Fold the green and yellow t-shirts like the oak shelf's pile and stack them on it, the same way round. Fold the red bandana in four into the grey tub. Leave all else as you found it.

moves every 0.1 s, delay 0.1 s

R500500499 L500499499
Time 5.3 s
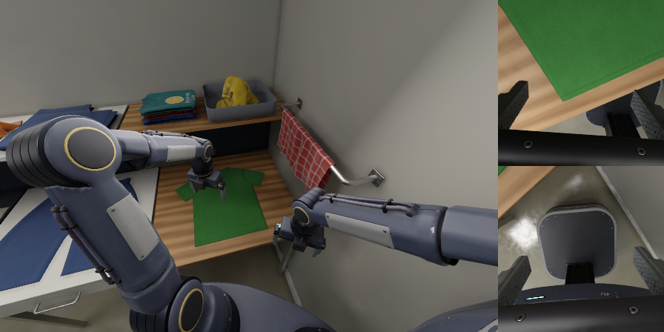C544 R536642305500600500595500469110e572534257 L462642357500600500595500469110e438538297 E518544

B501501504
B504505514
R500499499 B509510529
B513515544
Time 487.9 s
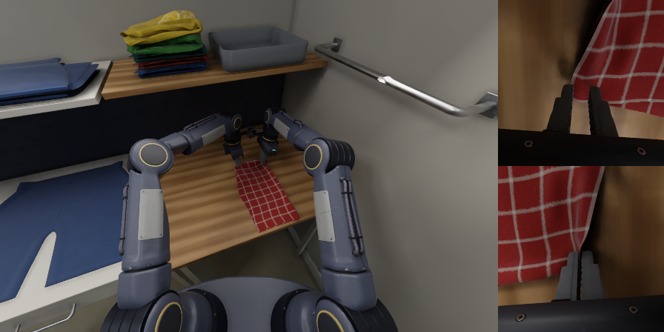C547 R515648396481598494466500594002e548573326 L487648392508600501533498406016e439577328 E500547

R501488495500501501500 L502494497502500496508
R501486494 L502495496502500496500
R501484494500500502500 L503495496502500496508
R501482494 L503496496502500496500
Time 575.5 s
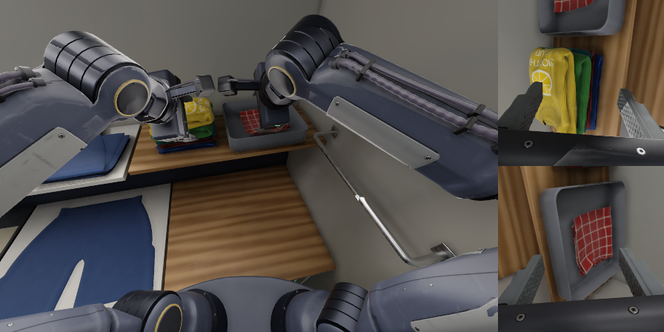C547 R506556351483570569487429569079e573531259 L466556343508568573513572432080e420535236 E500547

R489499487500501499500 L480499486
L493499494499500500500
hold
hold
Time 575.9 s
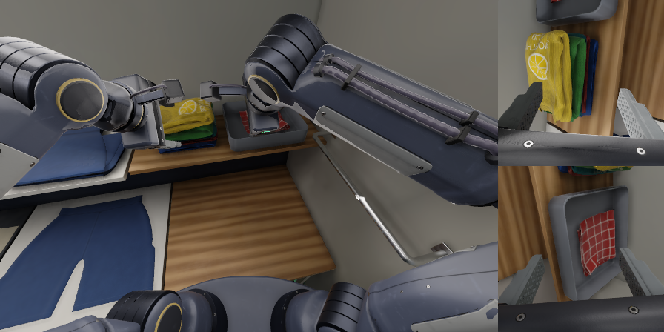C547 R502556346486570570486429569079e572531260 L457556337510568572514571431080e421538226 E500547

hold
hold
R500500500 L500500500
R500502501 L500501501
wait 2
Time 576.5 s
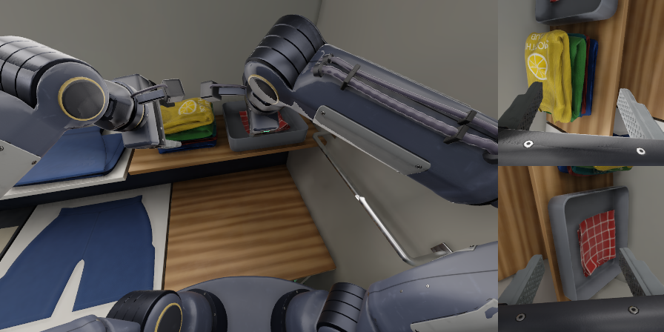C547 R501556346486571569486429569079e571531260 L457556337510568572514571431080e421538226 E500547

R501499499
hold
hold
hold
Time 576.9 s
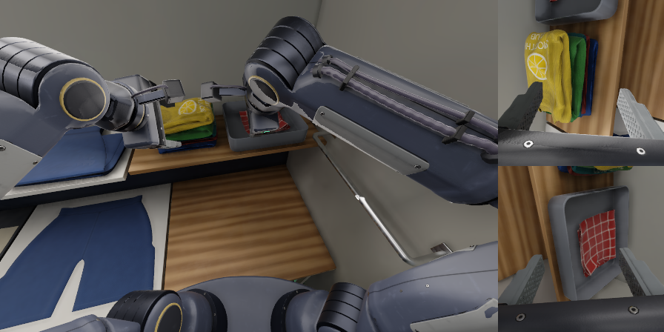C547 R502556346486571569486429569079e571531260 L457556337510568572514571431080e421537226 E500547

hold
hold
hold
hold
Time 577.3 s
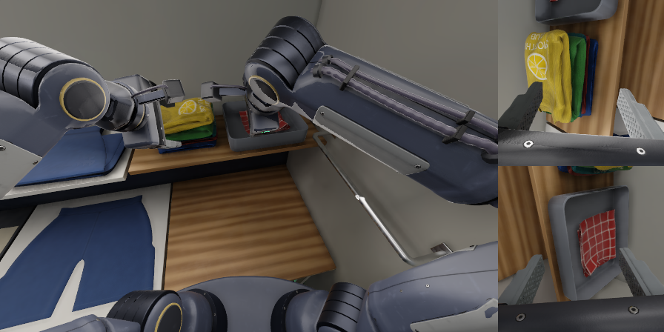C547 R502556346486571569486429569079e571531260 L457556337510568572514571431080e421537226 E500547

done
